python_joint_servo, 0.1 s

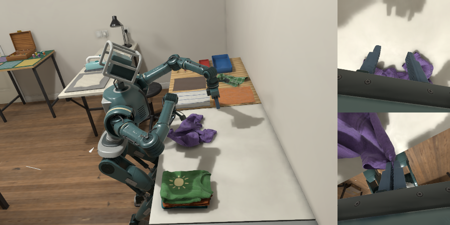R joints 98 53 -78 130 -60 103 -82, 273 -178 118, -25 0 -97, -27 -96 6, 3. L joints 115 8 -110 63 113 -82 -129, 570 34 140, 15 0 -99, 0 -100 0, 51. Torso joints 252. Base. Camera 472 -1349 950, -12 85 -51, 99 6 -14
right.servo_j([1.713, 0.921, -1.369, 2.270, -1.046, 1.790, -1.429])
right.gripper.move(0.003)
left.servo_j([2.000, 0.142, -1.921, 1.104, 1.965, -1.431, -2.251])
left.gripper.move(0.051)
torso.move(0.252)
base.move(0.000, 0.000, 0.000)

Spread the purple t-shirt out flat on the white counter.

right.servo_j([1.679, 0.943, -1.357, 2.304, -1.043, 1.786, -1.522])
right.gripper.move(0.005)
